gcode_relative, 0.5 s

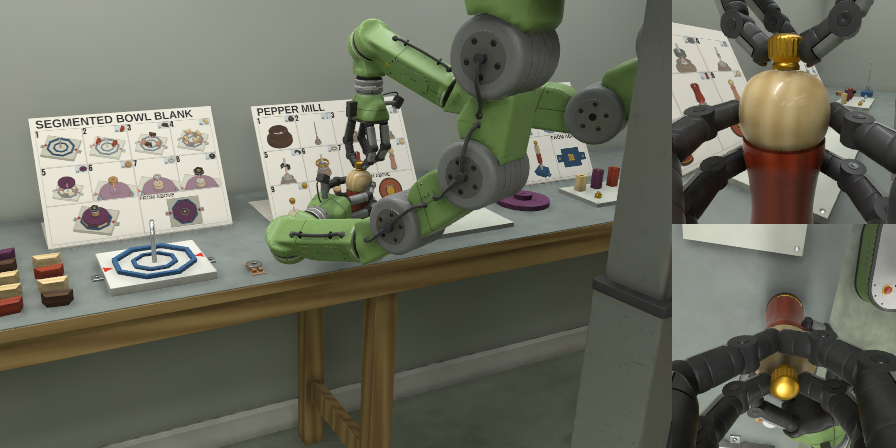R 602 47 191, 0 0 -100, -100 -2 0, 0, tips 18 -7 141, 18 2 139, -18 15 146, -18 -15 146. L 601 66 128, 37 -92 14, -93 -38 0, 49, tips 18 32 146, 18 -33 146, -18 -29 146, -18 29 146. Base. Camera -634 949 603, 78 -52 -34, -55 -83 2

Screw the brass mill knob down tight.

T1 G91 G1 X-14.9 Y9.7 Z0.1 A-0.1 B0.0 C-60.3 S0.0
T1 M100 (thumb) 0.0 -24.3 15.3
T1 M100 (index) 0.0 30.3 25.3
T1 M100 (middle) 0.0 27.5 25.4
T1 M100 (ring) 0.0 -27.0 26.4
T2 G91 G1 X0.0 Y0.0 Z0.0 A0.0 B0.0 C0.0 S34.0
